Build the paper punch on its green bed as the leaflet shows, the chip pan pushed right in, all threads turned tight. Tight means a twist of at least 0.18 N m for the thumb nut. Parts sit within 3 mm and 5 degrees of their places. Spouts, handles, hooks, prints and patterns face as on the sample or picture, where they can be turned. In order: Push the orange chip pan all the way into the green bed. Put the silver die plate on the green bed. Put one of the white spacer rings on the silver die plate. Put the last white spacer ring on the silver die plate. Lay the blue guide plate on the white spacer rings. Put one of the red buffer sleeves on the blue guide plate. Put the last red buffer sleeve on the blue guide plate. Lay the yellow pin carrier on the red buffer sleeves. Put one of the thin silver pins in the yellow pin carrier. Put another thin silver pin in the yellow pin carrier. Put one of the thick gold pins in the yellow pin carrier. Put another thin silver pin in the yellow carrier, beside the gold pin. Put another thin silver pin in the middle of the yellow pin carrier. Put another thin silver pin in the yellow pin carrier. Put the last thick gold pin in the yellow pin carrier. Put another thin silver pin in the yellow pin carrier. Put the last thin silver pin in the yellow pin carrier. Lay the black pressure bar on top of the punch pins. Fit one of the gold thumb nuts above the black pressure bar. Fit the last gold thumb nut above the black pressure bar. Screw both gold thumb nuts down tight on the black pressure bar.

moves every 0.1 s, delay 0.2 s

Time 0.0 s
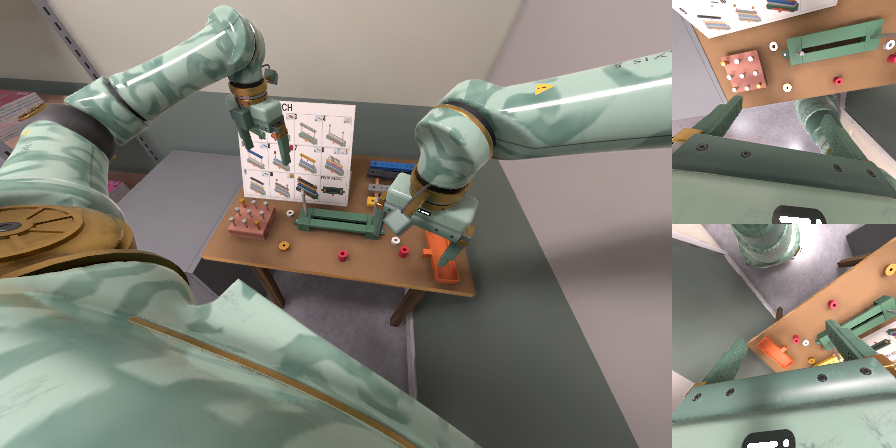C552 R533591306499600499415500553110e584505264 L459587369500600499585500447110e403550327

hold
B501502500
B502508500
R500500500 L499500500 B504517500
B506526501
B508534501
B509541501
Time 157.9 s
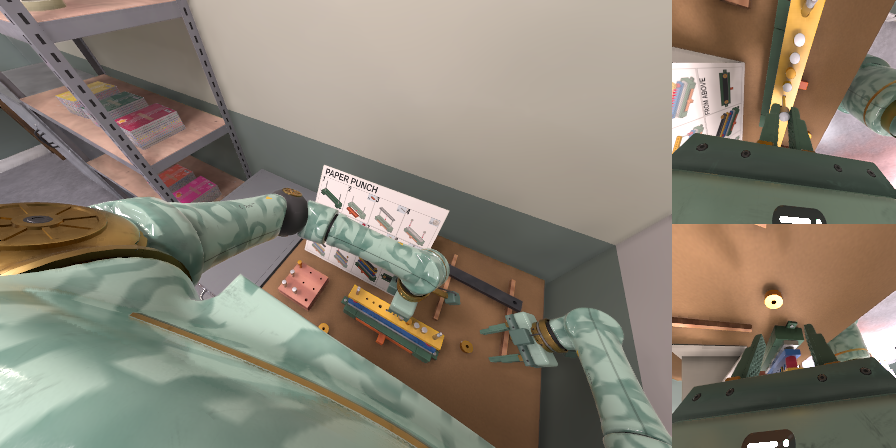C552 R603677281449586501497500400055e597604222 L542658300498600499448498414013e476588325

L500521500
L500517500
L500512500
L500509500
L499508500
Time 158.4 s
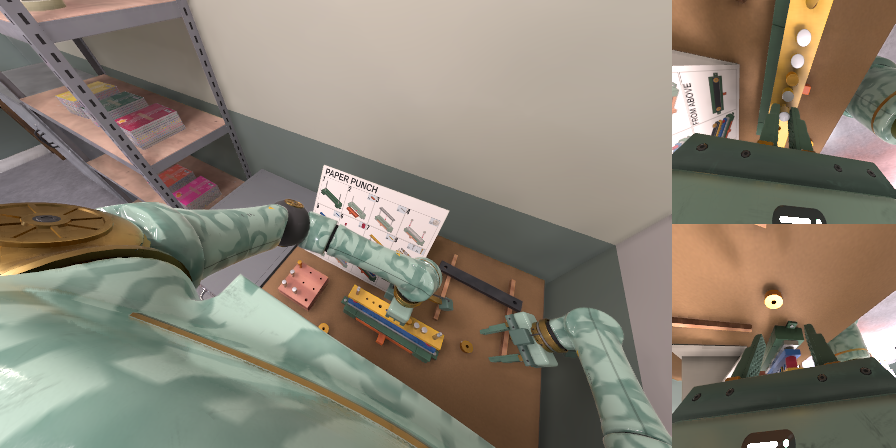C552 R603677282450586501497500400055e597604222 L542668300498600499448498414013e477592321

L499505500501501500500
hold
hold
L499501499499500500516
hold
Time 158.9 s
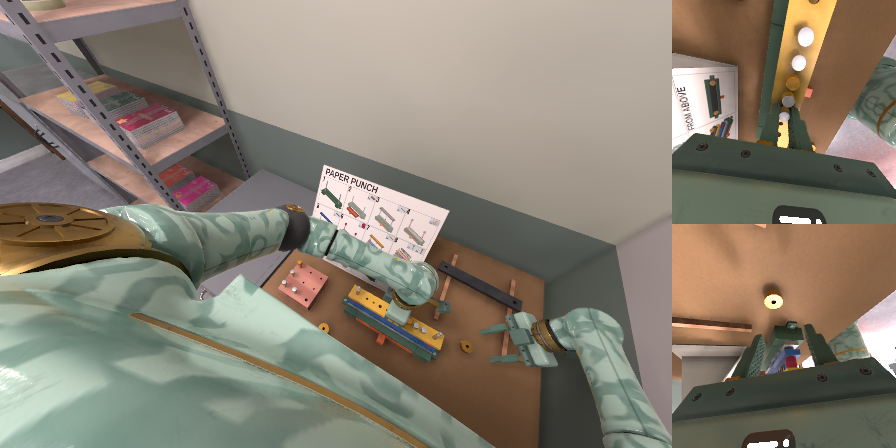C552 R603677282450586501497500400055e597605222 L542671300498600500447499415013e477594320

hold
hold
hold
hold
L498490501
L493480500500500501503
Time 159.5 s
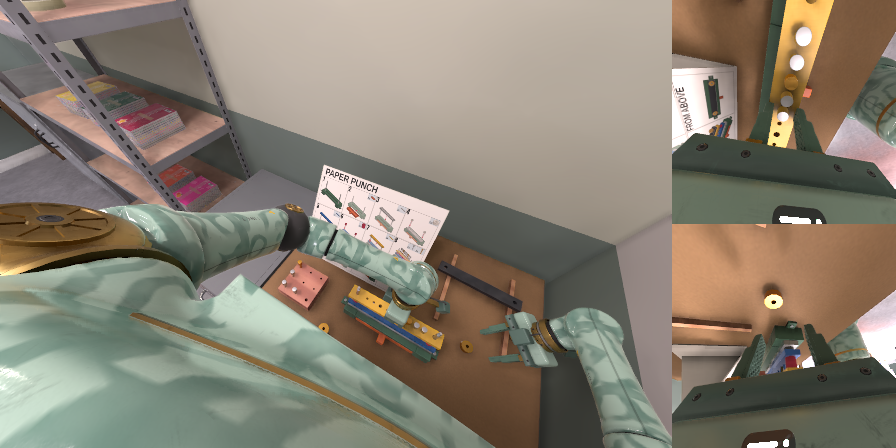C552 R603677282450586501497500400055e597604222 L542671300499600499447499415029e476594320

L479477498
L464480496500499500500
L453486497
L449492499
L448498503
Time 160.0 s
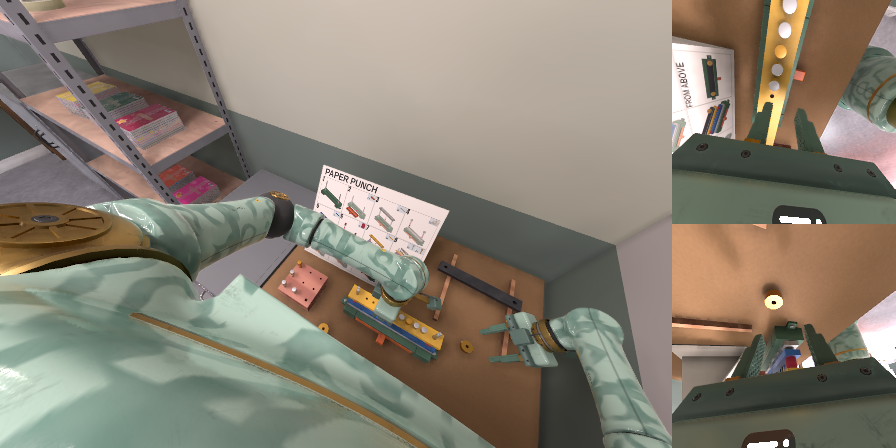C552 R603677281449586501497500400055e597604222 L531662299499600499448499415032e469591325

L449502508
L450506515
L453509519
L454512521500500500500
L454513523
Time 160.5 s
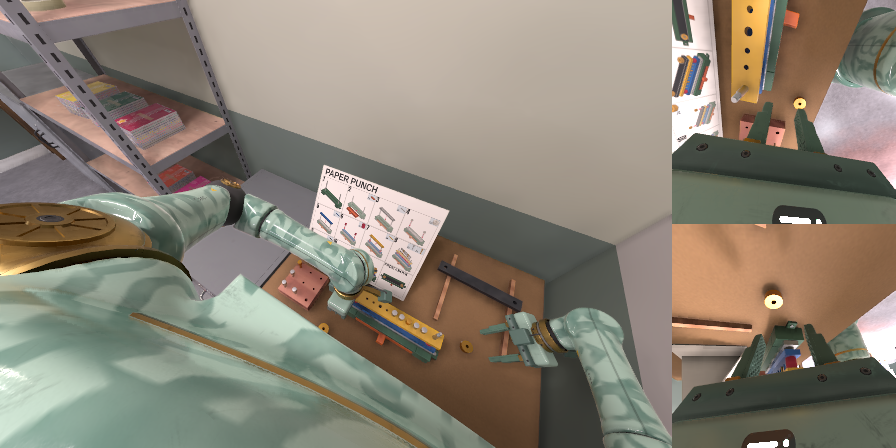C552 R603677282449586501497500400055e597604222 L505662304499600499448499414032e444587330

L454512524
L455512524
L456512523
L457513522501500500500
L462518519
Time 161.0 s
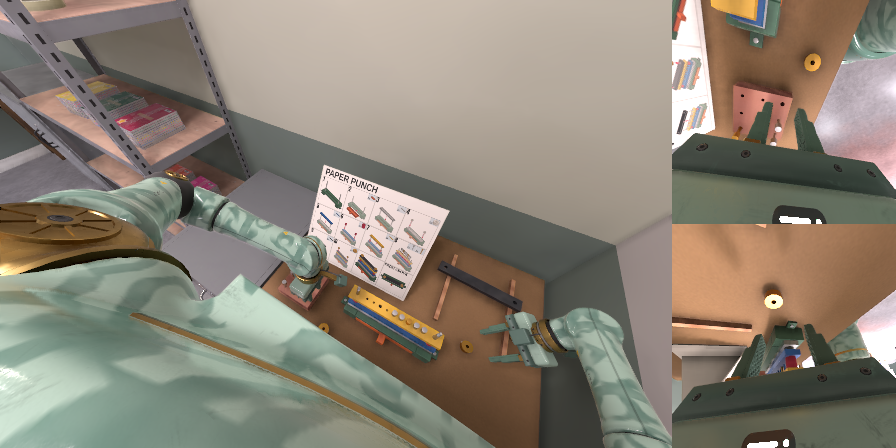C552 R603677281449586501497500400055e597604222 L481669316499600499448499414032e421580328

L470524514
L483526508
L495525503
L500521500
L501517500
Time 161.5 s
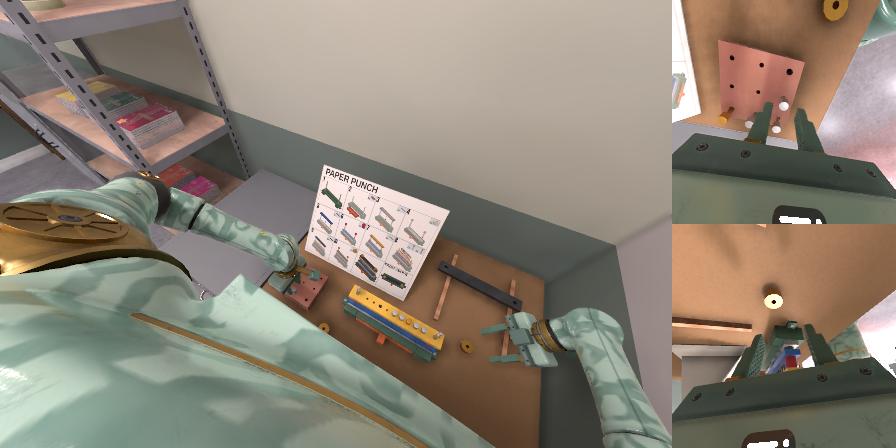C552 R603677281450586501497500400055e597604222 L466680323499600500448499414032e412577324

L500510500
hold
hold
hold
L500499500500500500476
hold
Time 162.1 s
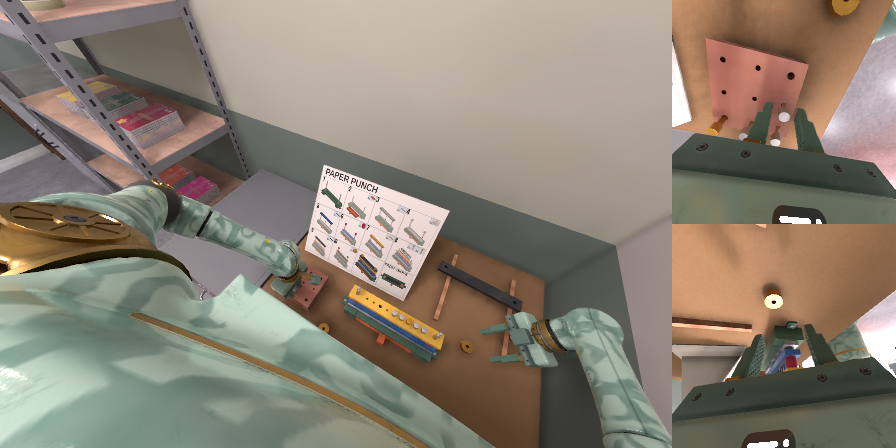C552 R603677281450586501497500400055e597604222 L466686323499600500448499414032e414581323

hold
hold
hold
L500500499500500500495
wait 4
L500489500
L500476500
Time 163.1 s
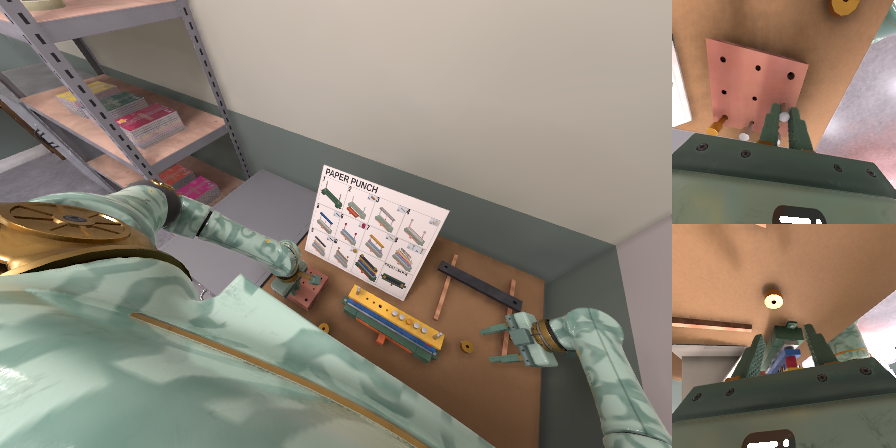C552 R603677281450586501497500400055e597604222 L466686323499600500448499414013e414581323

L501463500
L504456498
L514455495
L526460493
L537469490
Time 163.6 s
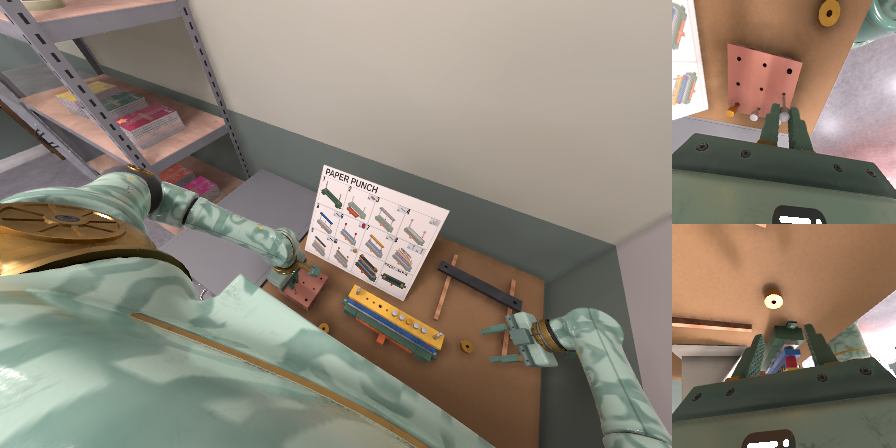C552 R603677281450586501497500400055e597604222 L468670323499600500448500414013e410574325

L545477487
L547482486
L547484486e542510514
L548485486
L549487486
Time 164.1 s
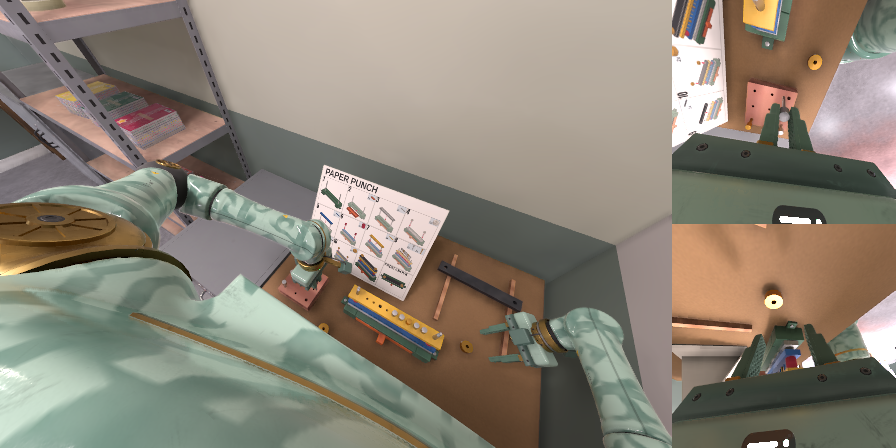C552 R603677281450586501497499400055e597604222 L486657318499600500448499414013e420576330

L549490485
L550491485
L550494485
L549496486
L547498486
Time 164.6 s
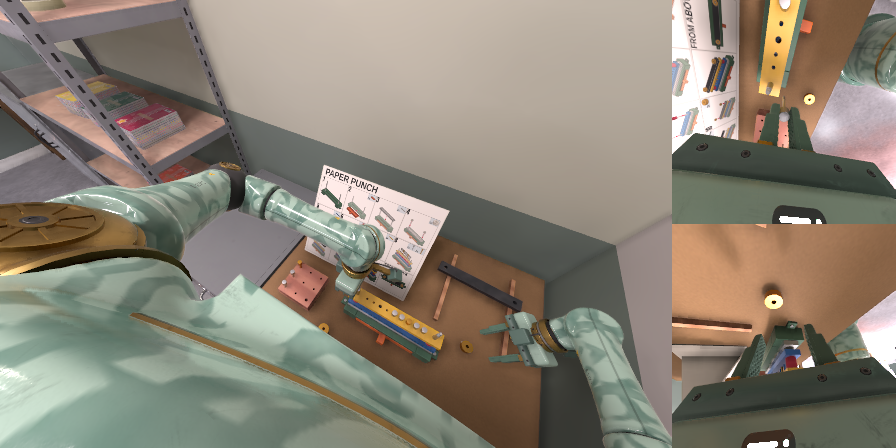C552 R603677281450586501497499400055e597605222 L512651310498600500448499414013e446581335

L543499487
L533499489
L522499493
L511499497
L503500499500500499500
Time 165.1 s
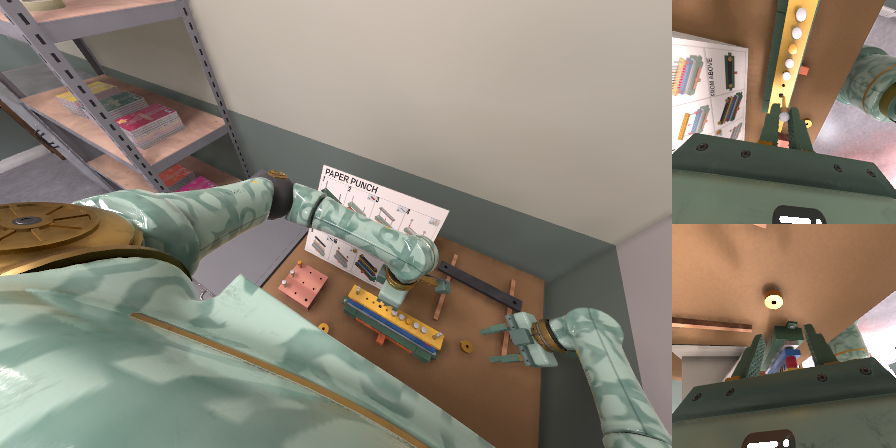C552 R603677282450586501497500400055e597604222 L536650303498600500448499414013e469583331

hold
hold
hold
L500505500
L499510500500500499500
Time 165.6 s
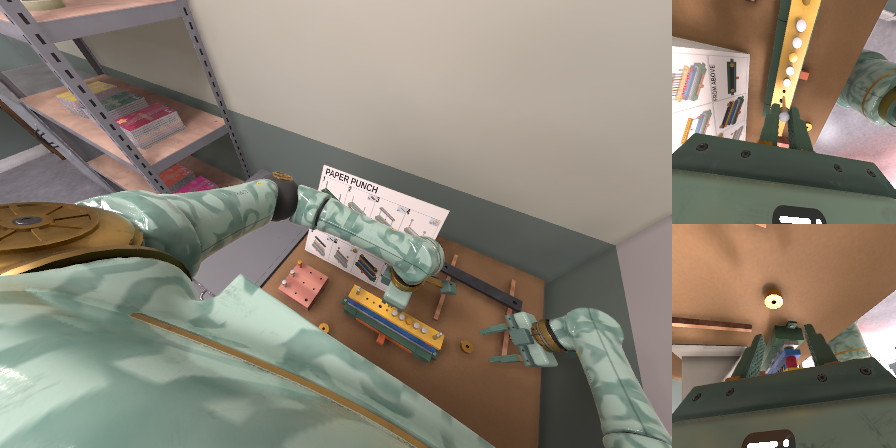C552 R603677281450586501497500400055e597604222 L538650303499600500448500414013e472583330

L499511500
L499509500
L500508500
L500508500
L500507500
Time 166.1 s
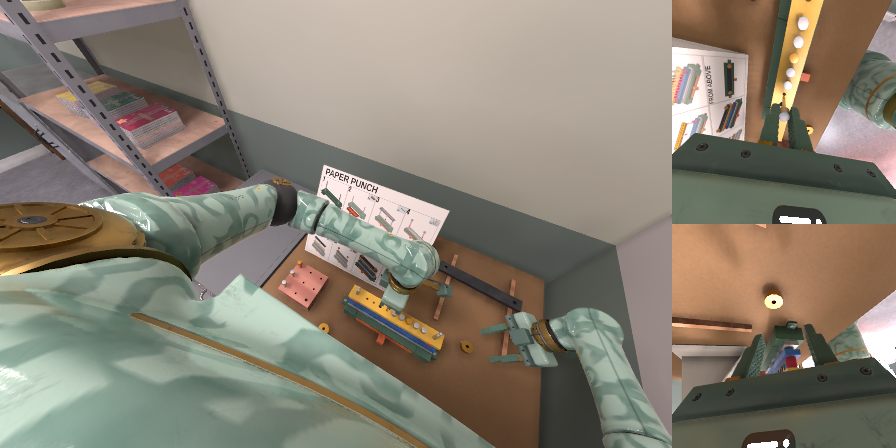C552 R603677281450586501497500400055e597604222 L538654303500600500448500414013e471585329

L499506499
L499504499
hold
hold
hold
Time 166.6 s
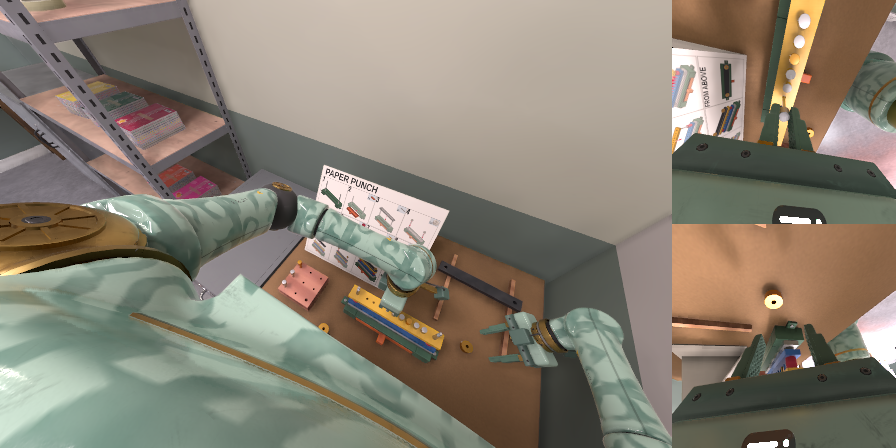C552 R603677281450586501497500400055e597604222 L538658303500600500448500414013e471587328

L500508500
L500517500499500501500
L500522500
L500521500
L500517499
L500512500
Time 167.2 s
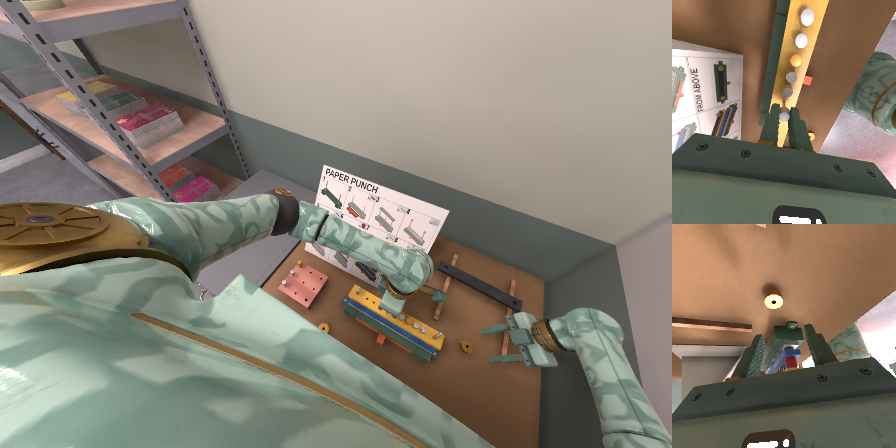C552 R603677281450586501497500400055e597604222 L538664303499600499448498415013e472590325

L499509500
L499508500
hold
hold
L499501500500500500516
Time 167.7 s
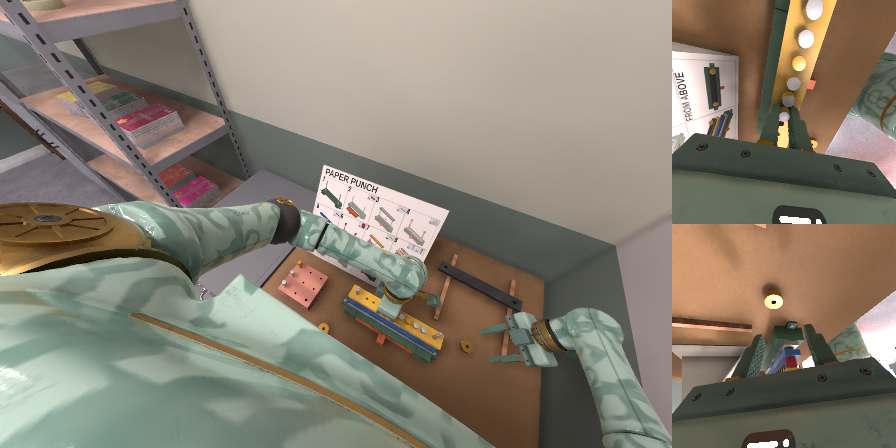C552 R603677282450586501497500400055e597604222 L538671303500600498448499414013e472593323

hold
hold
hold
hold
hold
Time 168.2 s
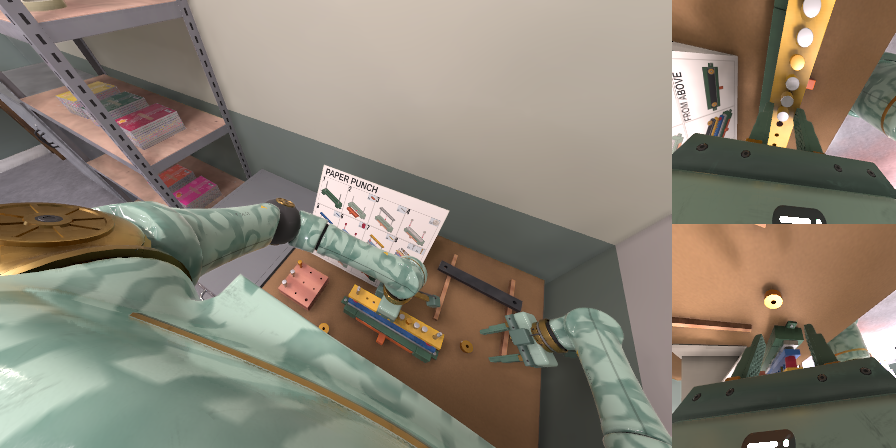C552 R603677282450586501497500400055e597605222 L538671303500600499448499414029e472593323

L498489501
L495477503500500500503
L485468510
L473466517500500500500
L464467523
L460472526
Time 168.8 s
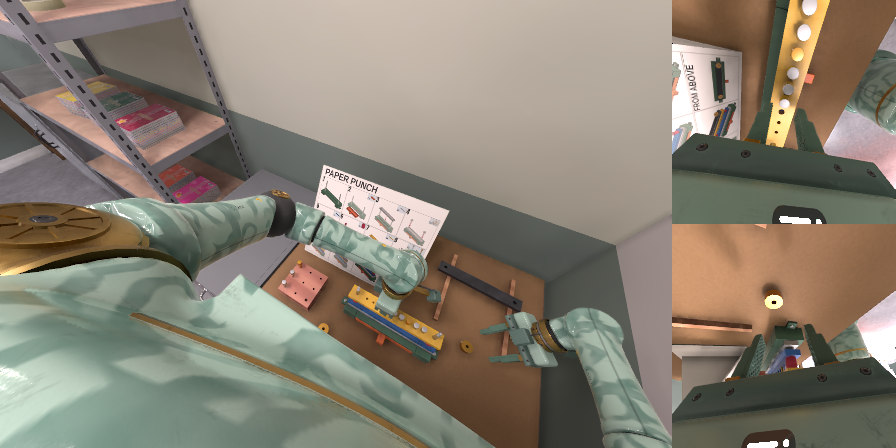C552 R603677281449586501497500400055e597604222 L535663305500600499448499414032e468589327

L457482528
L455492529
L455505530
L456516529501500501500
L458522527
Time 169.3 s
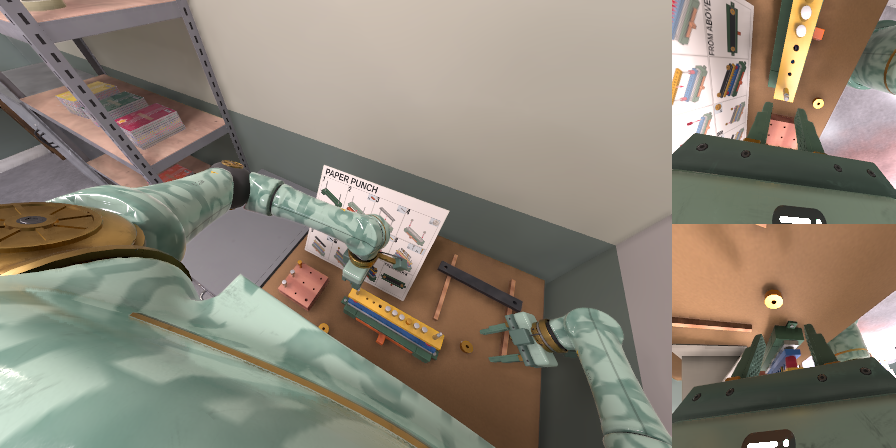C552 R603677281449586501497500400055e597604222 L516652317500600499448499415032e445579335

L459524527
L459525527
L458525526
L458525527
L460524527
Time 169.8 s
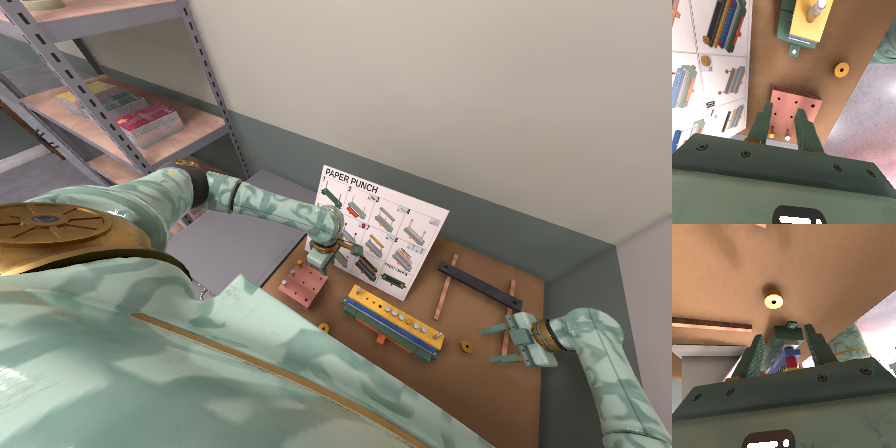C552 R603677281449586501497500400055e597604222 L494661331500600499448499415032e426577332

L460524526
L463525524
L476525515
L489525507
L498523501
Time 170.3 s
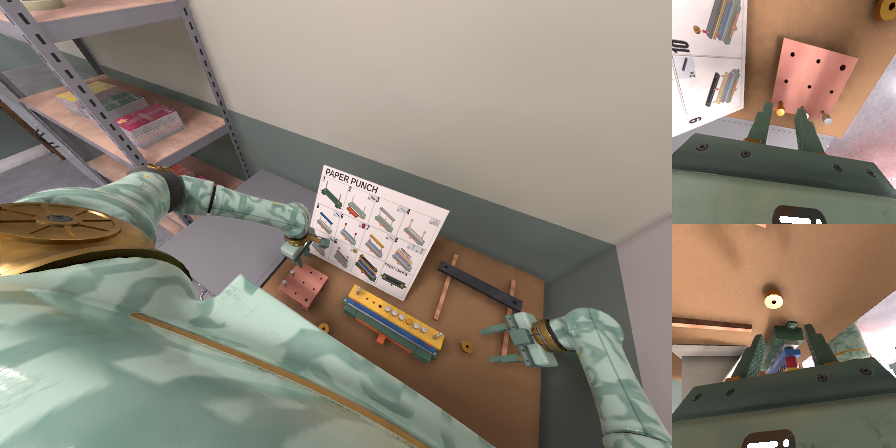C552 R603677281450586501497500400055e597604222 L472675345499600499448499415032e417577328

L501519500
L500510499
L500503499
hold
hold
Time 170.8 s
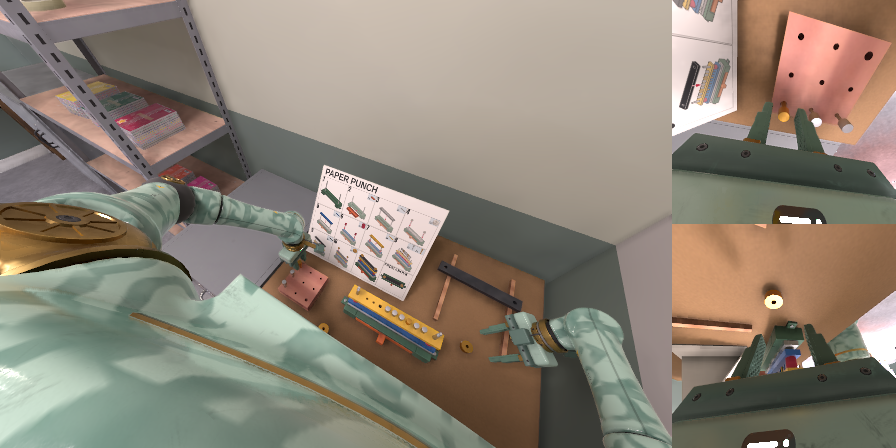C552 R603677281450586501497500400055e597604222 L468687348499600499448499415032e420582326

L500499500500500500476
hold
hold
hold
hold
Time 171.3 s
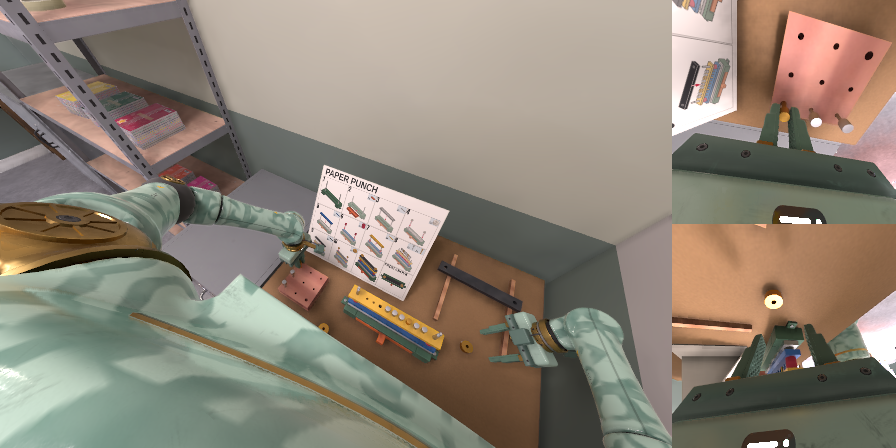C552 R603677281450586501497500400055e597604222 L468687348499600499448499414013e420582326

L500500500500500500495
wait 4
L500488500
L500475499
L502461499
L505454497
L517455492500500500500
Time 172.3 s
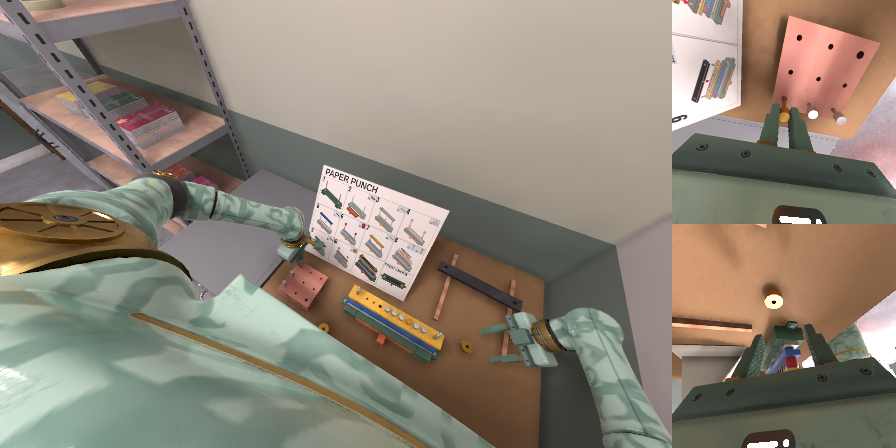C552 R603677281449586501497499400055e597604222 L468680348499600500448499415013e418579327

L531463486
L542475481
L547484479
L549487477
L549487477e537508511
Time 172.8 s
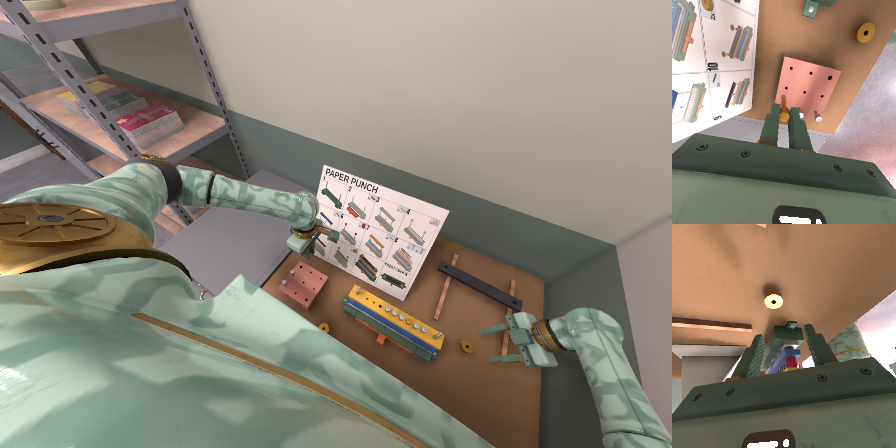C552 R603677282450586501497500400055e597604222 L482661342499600500448500414013e417573330

L548488477e540506510
L548488478
L548488477
L547488475
L544489471
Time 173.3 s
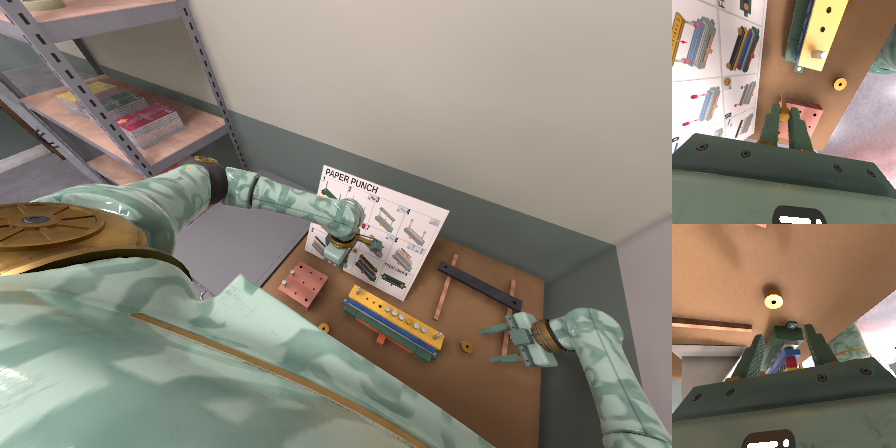C552 R603677281450586501497499400055e597604222 L507655331499600500448500414013e437577335

L540491466
L535494462500501499500
L528496461
L519498468
L511499477
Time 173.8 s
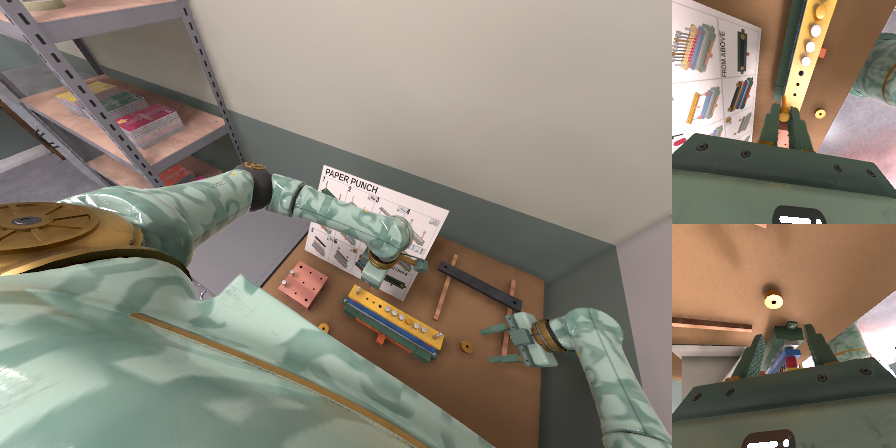C552 R603677281450586501497499400055e597604222 L529651314500600500448500415013e459580334

L505499488
hold
hold
hold
hold
L500505500500499501500
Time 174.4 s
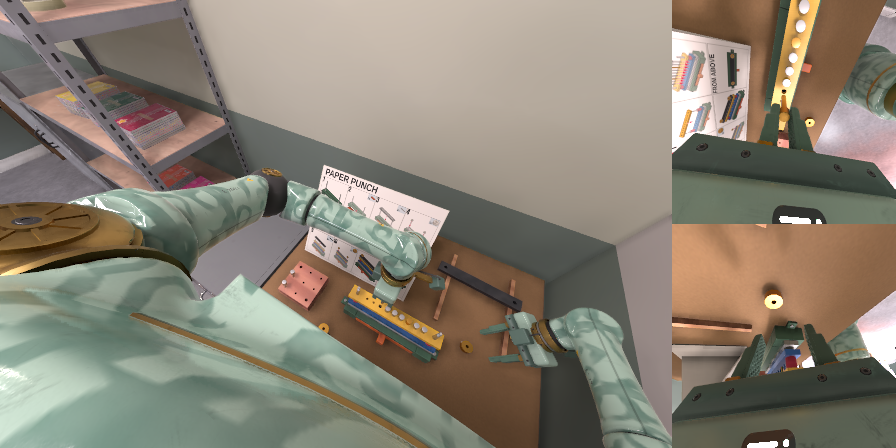C552 R603677281450586501497500400055e597604222 L533650306500600500447500415013e467582332

L499511500500499502500
L499512500
L500509500500500501500
L500507500
L500507499
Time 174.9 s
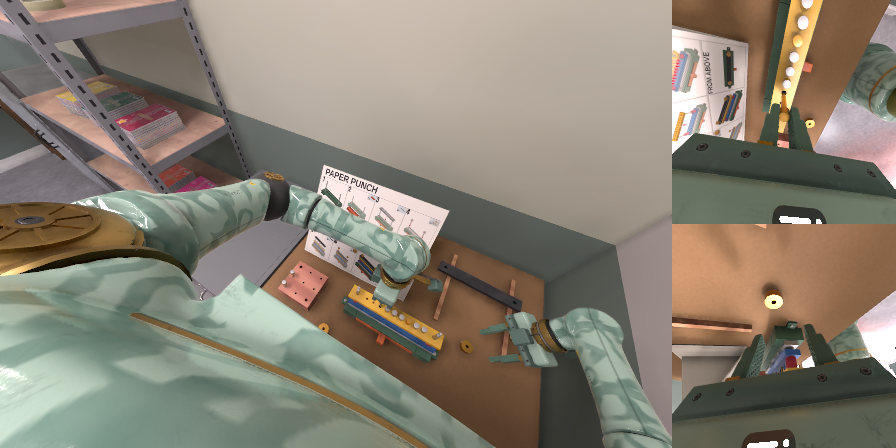C552 R603677281450586501497500400055e597604222 L533654306498600500448499414013e468584331

L500507500
L500507500
hold
hold
hold
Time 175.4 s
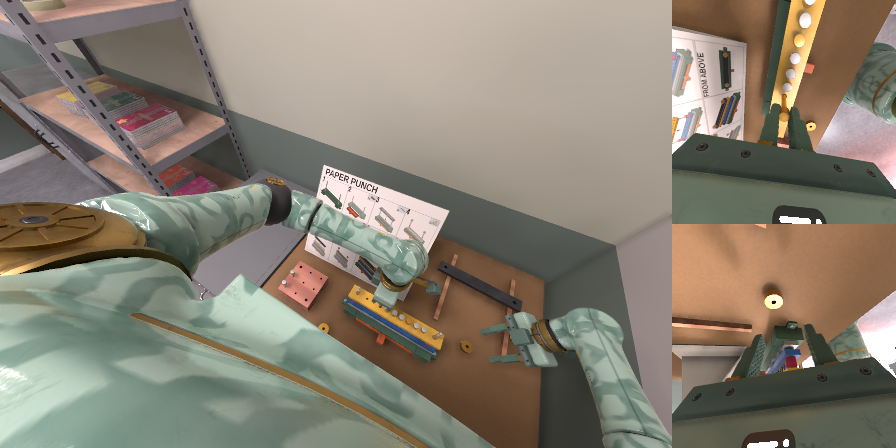C552 R603677281450586501497500400055e597604222 L533658306498600500448499414013e468585330

L499509500
L499518500
L499522499500500499500
L499521499
L500516499
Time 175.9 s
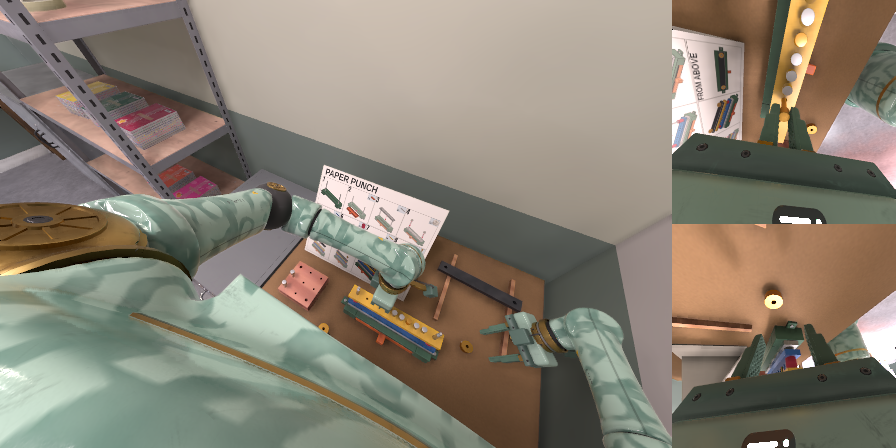C552 R603677282450586501497500400055e597604222 L533663306498600500448498414013e468588328

L500511499
L500509500
L500508500
L499505500
hold
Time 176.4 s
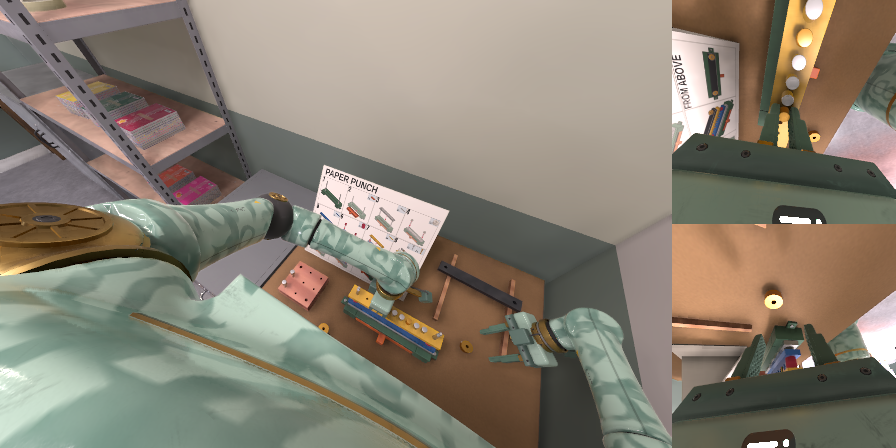C552 R603677282450586501497500400055e597604222 L533671306498600500448499415013e468591325

hold
L500500500
hold
hold
hold
hold
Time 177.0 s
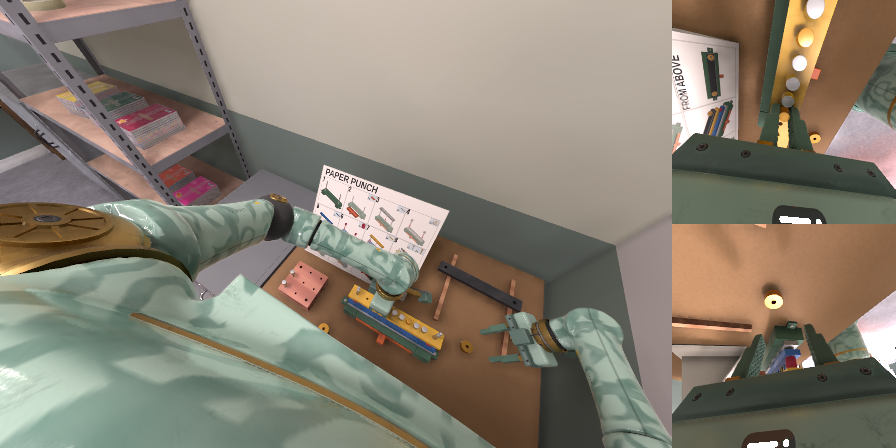C552 R603677282450586501497500400055e597604222 L533671306499600500448499414013e468592325

hold
hold
hold
L500500500500500500516
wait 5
L498489500
L495478502500500500503
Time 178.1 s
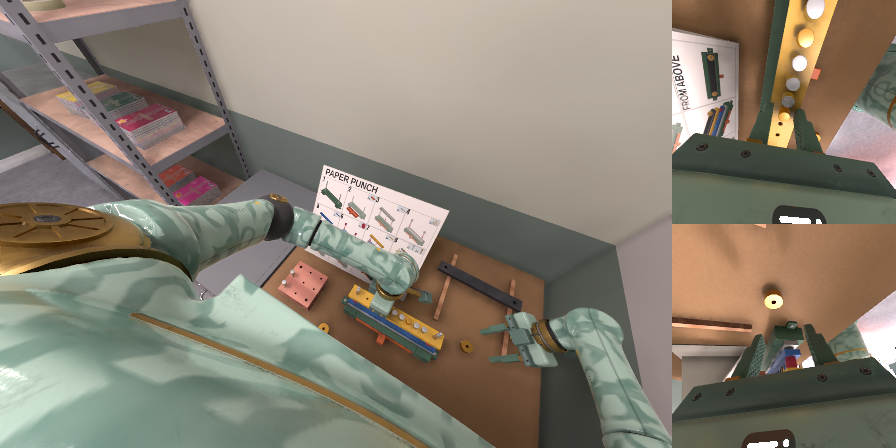C552 R603677282450586501497500400055e597604222 L533671306499600500448499414029e468592325

L485469507500500500503
L473467512
L464468516
L460472519
L456481521
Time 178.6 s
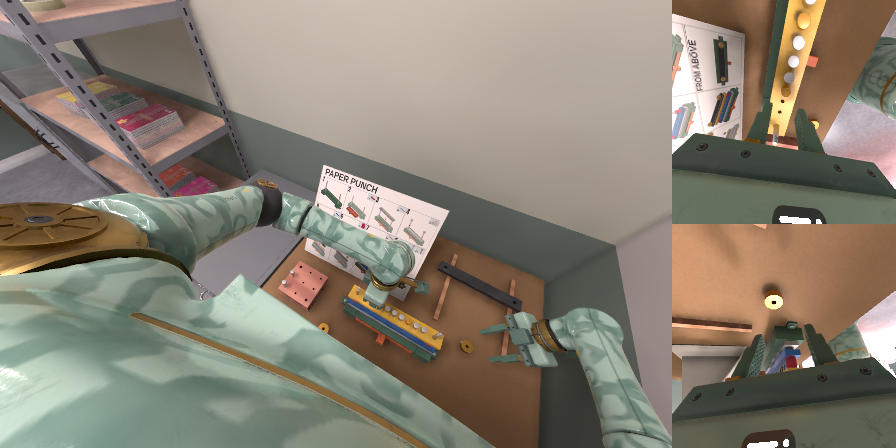C552 R603677282449586501497500400055e597604222 L529662308499600500448499415032e461586331

L453492522
L453506522
L454516521
L456522520
L457524520500500500500
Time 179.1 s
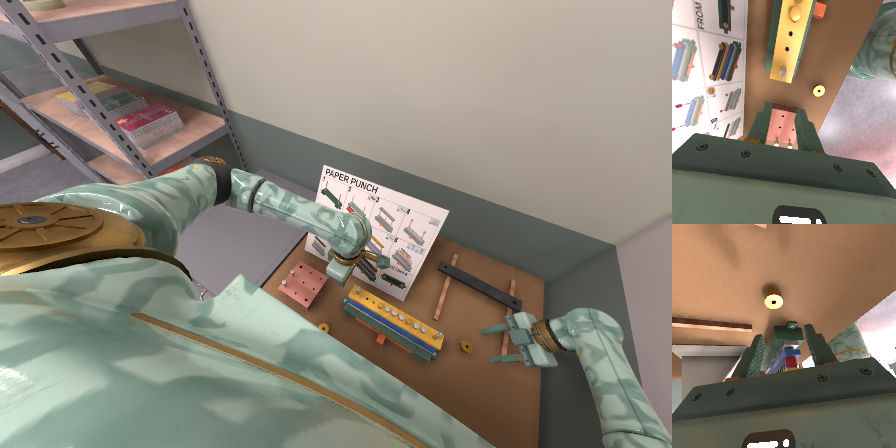C552 R603677281449586501497500400055e597604222 L504653319499600500448499414032e437577335

L458525520
L457526520
L458526520
L458525520
L459525519
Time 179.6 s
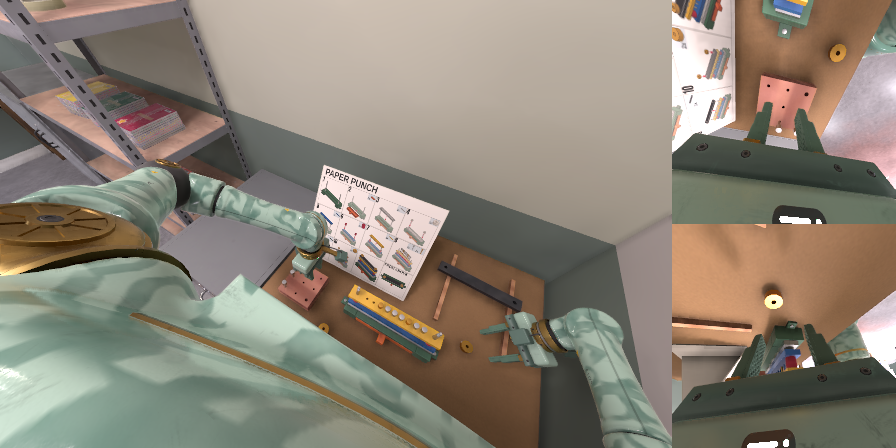C552 R603677281449586501497500400055e597604222 L482665330499600499448499414032e419575330

L463525517
L477525510
L491524504
L499522500
L500518500
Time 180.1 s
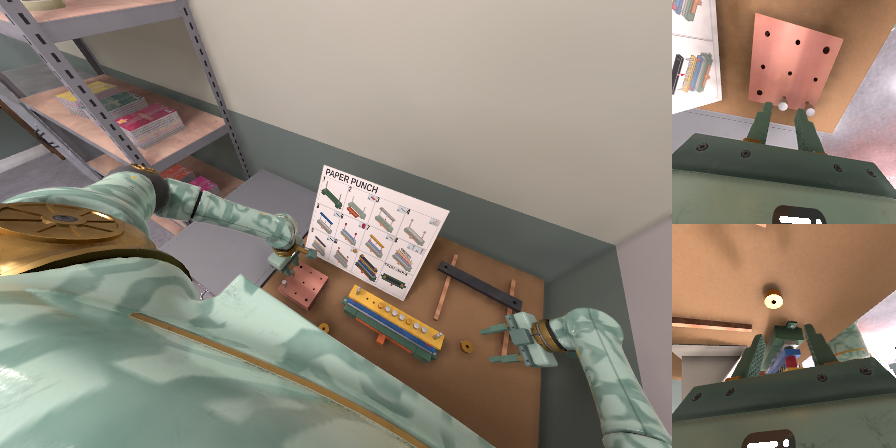C552 R603677281450586501497500400055e597604222 L463679339499600499448499414032e412575325

L500510499
hold
hold
hold
L501500500500500500476
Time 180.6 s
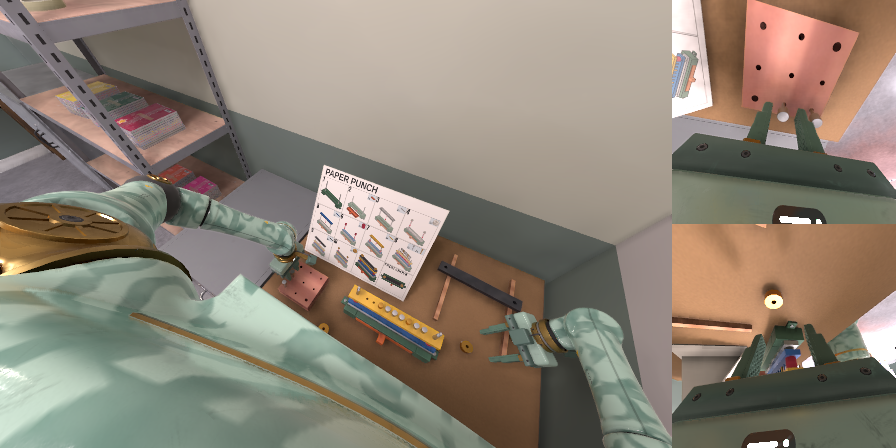C552 R603677281450586501497500400055e597604222 L462687339499600499448499414032e415580325

hold
L500499500
hold
hold
L500500500500500500495
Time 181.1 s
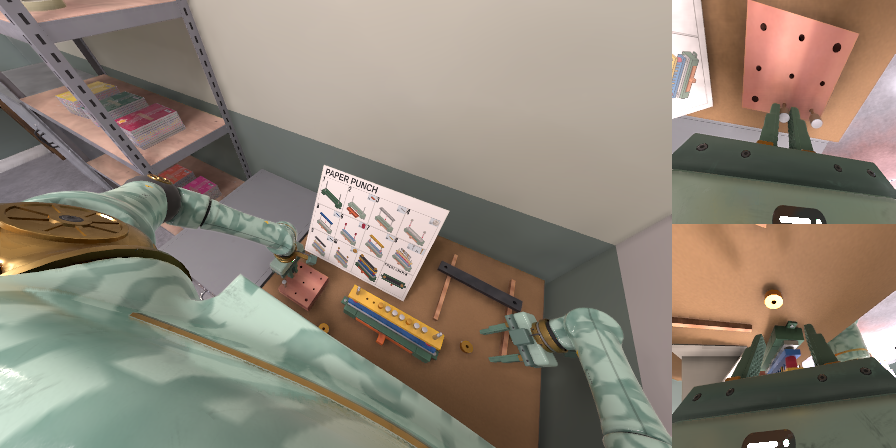C552 R603677281450586501497500400055e597604222 L463687339499600499448499414013e415580325

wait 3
L500489500
L500476500
L501463499
L503456497
L513456491
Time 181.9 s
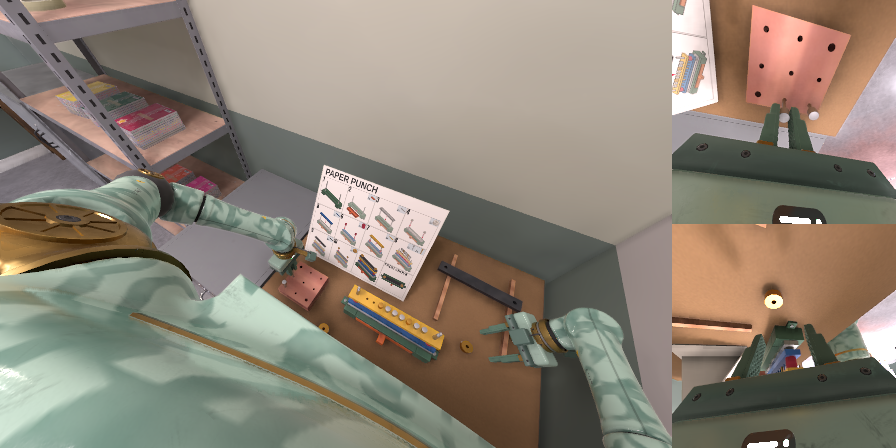C552 R603677281449586501497500400055e597604222 L463682339499600499448499414013e413577325

L524463483
L534473477500500500500
L540481472e521507511
L542487471
L542488470
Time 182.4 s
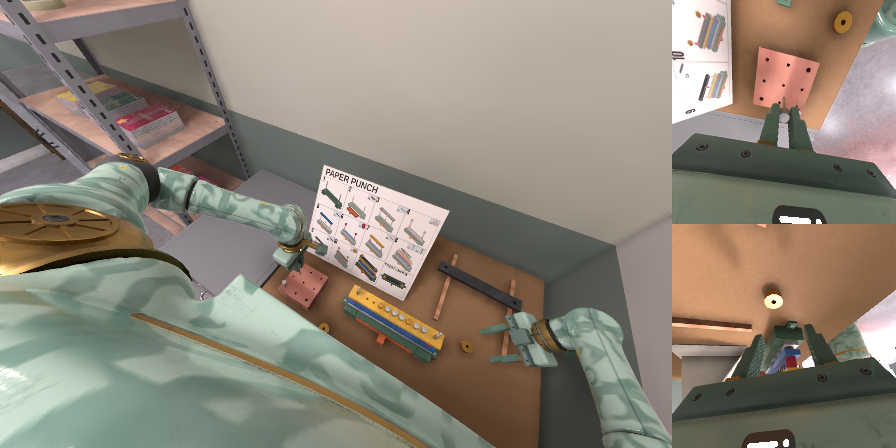C552 R603677282450586501497500400055e597604222 L472662333499600500448499414013e410570327

L541488471
L541487471
L542488472
L543488473500501499500
L546490478
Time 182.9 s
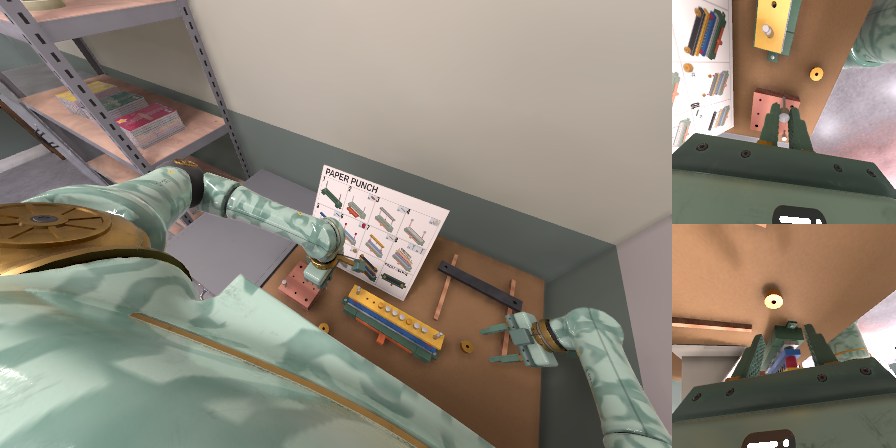C552 R603677281450586501497500400055e597604222 L496655316499600500448499414013e427577332

L547492484
L547494491
L544496497
L534497500
L524498502
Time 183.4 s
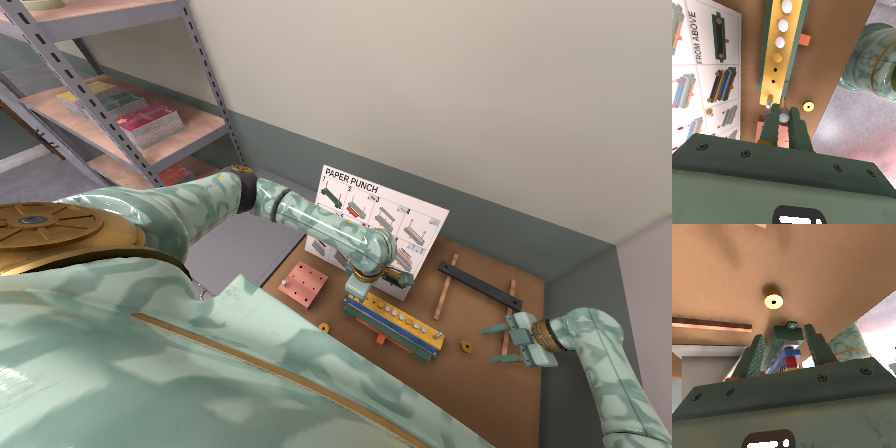C552 R603677282450586501497500400055e597604222 L520651308499600500448500415013e452582334

L511499502
hold
L499500500
hold
hold
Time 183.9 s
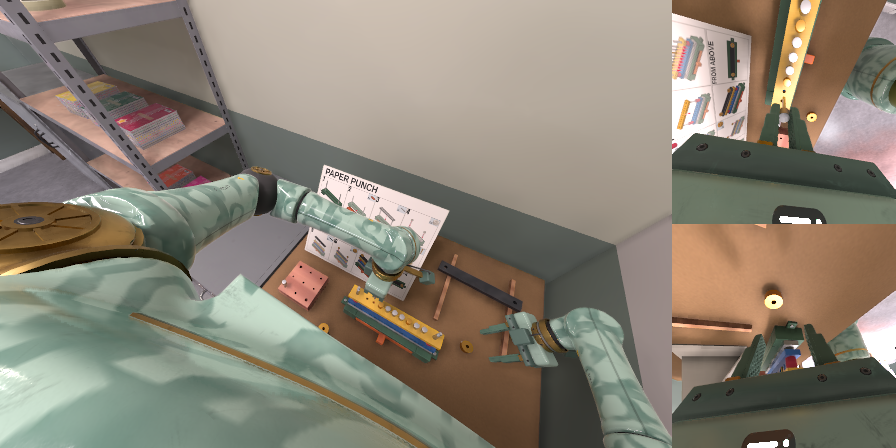C552 R603677281450586501497500400055e597604222 L529650309500600500448500415013e462582333

L500505500
L500511500500499501500
L500512500
L500509500
L500507499
L499507499
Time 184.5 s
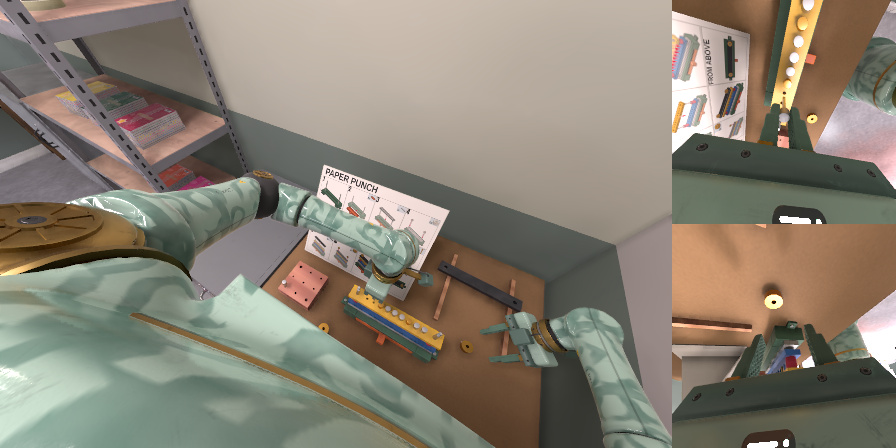C552 R603677281450586501497500400055e597604222 L529653309499600500448499414013e462584332

L499508500
L500507500
hold
L500503500
hold
